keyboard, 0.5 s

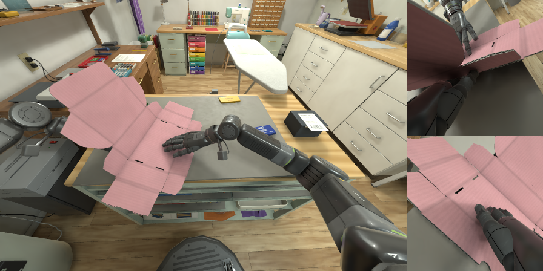R -47 481 323, -21 98 3, -98 -21 7, 31, tips 55 104 74, 27 143 97, 6 157 96, -17 146 96, -39 120 88. L -339 435 296, 2 100 1, -95 2 -31, 27, tips 59 -101 77, 24 -137 104, 4 -150 107, -18 -145 97, -39 -119 90. Base. Head -9 39. Camera 468, 2 74 67, 100 -3 0

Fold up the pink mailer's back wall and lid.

R> x15 index -1 0 1 middle -2 -2 4 ring 0 -2 3 L> d12 f2 s3 j1 thumb -1 -1 -2 index 2 0 -2 middle 0 -1 0
